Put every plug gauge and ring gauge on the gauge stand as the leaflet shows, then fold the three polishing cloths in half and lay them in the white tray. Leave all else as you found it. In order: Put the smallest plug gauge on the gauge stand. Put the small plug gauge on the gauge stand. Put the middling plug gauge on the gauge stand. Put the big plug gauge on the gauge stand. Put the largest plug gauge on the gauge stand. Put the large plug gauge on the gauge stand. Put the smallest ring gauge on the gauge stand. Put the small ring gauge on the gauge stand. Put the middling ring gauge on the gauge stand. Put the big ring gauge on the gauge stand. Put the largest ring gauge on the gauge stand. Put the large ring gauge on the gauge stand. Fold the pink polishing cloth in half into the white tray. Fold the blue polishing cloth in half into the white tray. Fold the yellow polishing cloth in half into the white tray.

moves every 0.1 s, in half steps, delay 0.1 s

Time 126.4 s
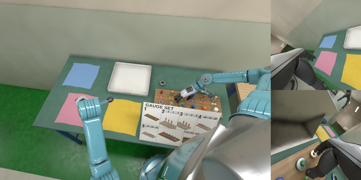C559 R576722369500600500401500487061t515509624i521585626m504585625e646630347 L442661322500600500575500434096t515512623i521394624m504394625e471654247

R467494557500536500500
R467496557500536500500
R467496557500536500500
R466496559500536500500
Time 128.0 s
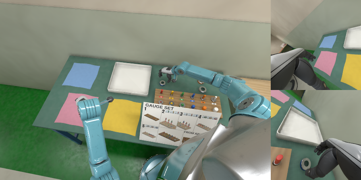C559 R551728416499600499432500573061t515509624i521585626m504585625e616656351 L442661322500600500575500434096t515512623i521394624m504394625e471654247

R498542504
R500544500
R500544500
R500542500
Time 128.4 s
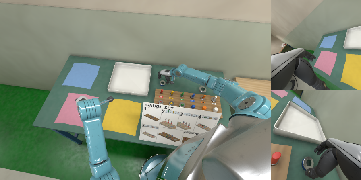C559 R551737416500600499432501573061t515509624i521585626m504585625e609659350 L442661322500600500575500434096t515512623i521394624m504394625e471654247

R500540500
R500530500
R500520500
hold
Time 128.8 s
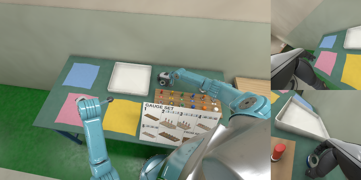C559 R551744416500600500432500573061t515509624i521585626m504585625e604661349 L442661322500600500575500434096t515512623i521394624m504394625e471654247

R502504501
hold
R500500500
hold
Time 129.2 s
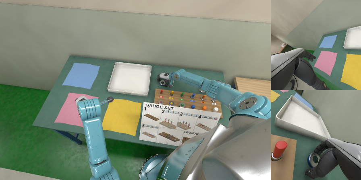C559 R551745416500600500432500573061t515509624i521585626m504585625e604661349 L442661322500600500575500434096t515512623i521394624m504394625e471654247

Rt500503500i500499499m500497500
Rt500506500i500497500m500495500
Ri500496500m500495500
Rt500504500i500495500m500495500
Rt500504500i500495500m500495500
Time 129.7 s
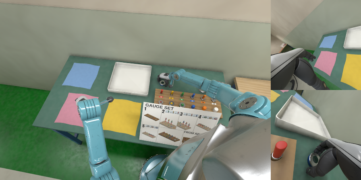C559 R551745416500600500432500573051t515514624i521581626m504580625e604661349 L442661322500600500575500434096t515512623i521394624m504394625e471654247

Rt500504500i500495500m500495500
Rt500504500i500495500m500498500
Rt500504500i500495500m500501500
Rt500504500i500495500m500501500
Rt500500499i500499500m500499500
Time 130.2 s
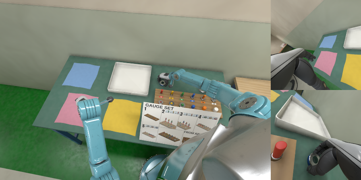C559 R551745416500600500432500573043t515519625i521575626m504578625e604661349 L442661322500600500575500434096t515512623i521394624m504394625e471654247

Rt500507499i499495499m500496499
Rt501514498i499490498m500494499
Rt501518496i499488497m500493498
hold
Rt501518496i500487497m500493498
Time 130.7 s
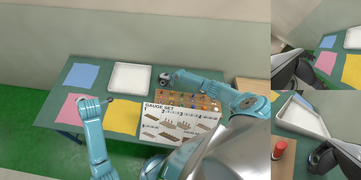C559 R551745416500600500432500573040t515520624i521574625m504576625e604661349 L442661322500600500575500434096t515512623i521394624m504394625e471654247

Ri500487498
hold
R500496500m501493499
R500482500
R500464500
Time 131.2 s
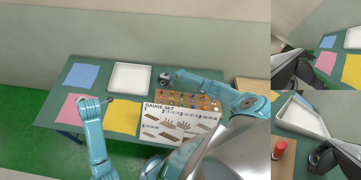C559 R551744416500600500432500573039t515520624i521574625m504576625e605661349 L442661322500600500575500434096t515512623i521394624m504394625e471654247

R500446500
R502430501
R503422497
R509424491
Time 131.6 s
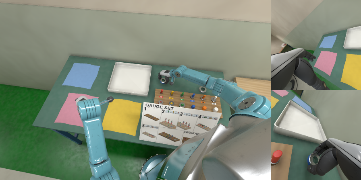C559 R551732416500600500432500573039t515520624i522574625m504576625e615657350 L442661322500600500575500434096t515512623i521394624m504394625e471654247

R515442483499490502500e553462509
R523460475499478502500
R528478469500470500500
R533486462500466500500
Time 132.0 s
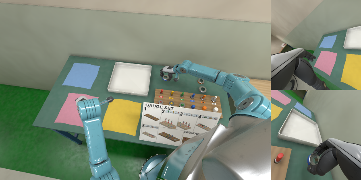C559 R555721412500600500425500566039t515520624i522574625m504576625e626649352 L442661322500600500575500434096t515512623i521394624m504394625e471654247

R536492460500464500500
R540496457500462500500
R540498457499462502500
R540498457499464502500
